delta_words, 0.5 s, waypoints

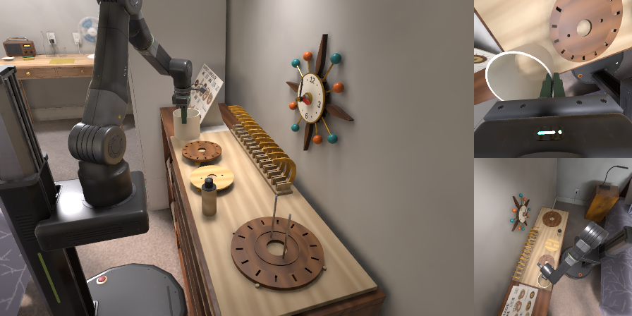R -212 507 1208, 0 100 0, 1 0 -100, 3. Base. Camera 655, 2 49 87, 100 -4 0

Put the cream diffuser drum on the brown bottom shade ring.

R right 79 up 65 near 169 cw 6 close 3 B500500500
